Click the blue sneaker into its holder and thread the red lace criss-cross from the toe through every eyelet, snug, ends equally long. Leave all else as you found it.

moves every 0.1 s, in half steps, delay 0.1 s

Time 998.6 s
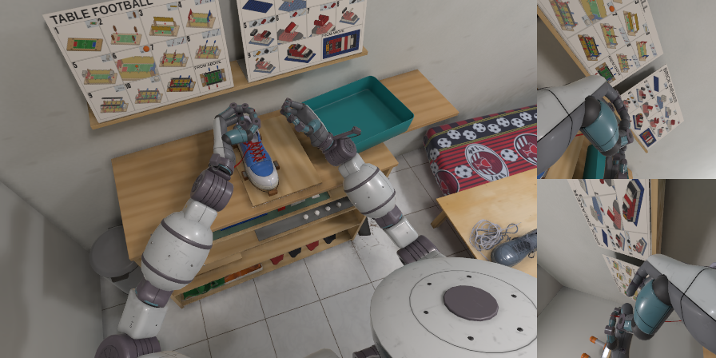C557 R510685425440434455450487585007t524539633i526578635m508554593e625773350 L491669413579488560560497420000t525451633i529436636m509444579e417727268

R462490480484496526500 L561498526506508489500t501495498i501506496
R486496491492500510500 L524498509t501496498i501505497
Lt501495498i502506496
R501500498500500500500 Lt501496498i501505497
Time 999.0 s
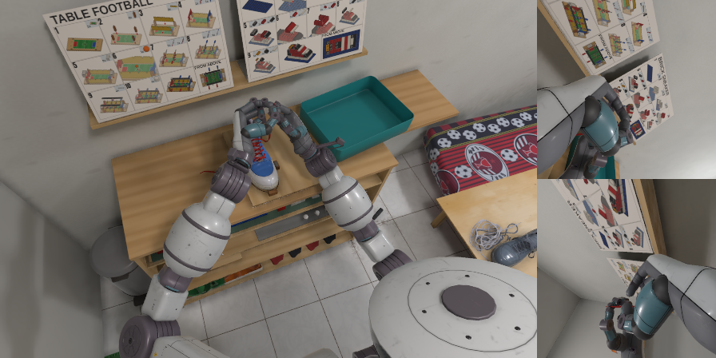C557 R504683422452422461450488586007t524539633i526578635m508554593e605779340 L502668418581481556556496417000t524451633i528436636m509444579e425735279

hold
hold
hold
hold
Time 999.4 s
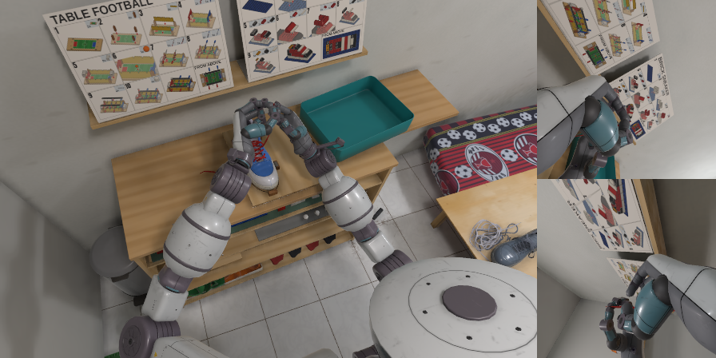C557 R504683422452422461450488586007t524539633i526578635m508554593e605780340 L502668418581481556556496417000t524451633i528436636m509444579e425735279

hold
hold
hold
hold
